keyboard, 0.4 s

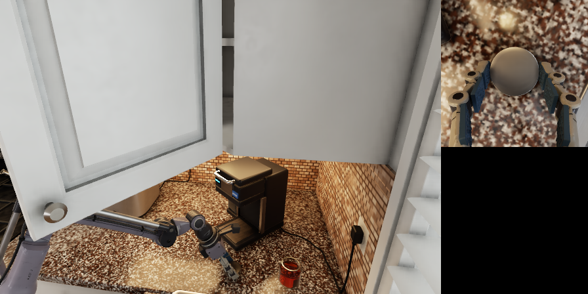R 30 705 678, 46 88 11, 24 0 -97, 58. Camera 731, 0 37 93, 100 1 0

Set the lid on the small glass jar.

> d27 r61 s7 e1 x10
